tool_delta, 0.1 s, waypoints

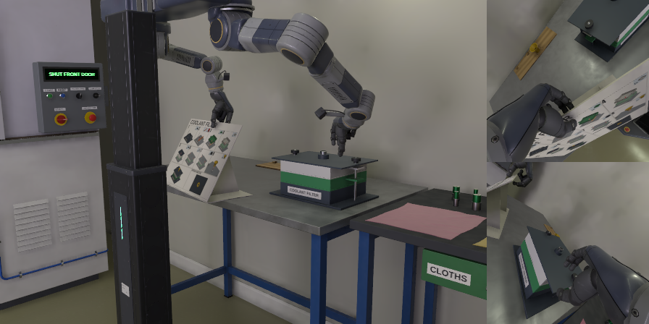R 298 199 1400, 0 91 42, -1 -42 91, 45, tips 14 16 124, 24 77 125, 6 76 125, -10 40 66, -22 39 60. L -104 161 1745, -37 90 -23, -76 -44 -47, 17, tips 15 -30 125, 24 -63 126, 6 -62 126, -10 -40 66, -22 -39 60. Base. Camera 1270, 0 17 99, 100 1 0

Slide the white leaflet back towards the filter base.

R500500500500500501501t500499500i500500500m500500500r500501499l500500500 L500500500500500501490t500494500i500506500m500506500r500501499l500500499 B500500500
